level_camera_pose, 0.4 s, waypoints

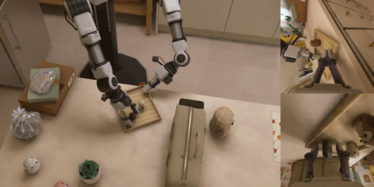R -34 1268 746, 46 86 -22, 43 0 90, 53. L 27 1263 892, -75 53 -40, 45 85 27, 0. Camera 1296, 0 82 57, 100 0 0
R491817436546586478543500590053 L507816473425553460545585527000

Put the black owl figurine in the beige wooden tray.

R489809437 L507812473425553460545585528000
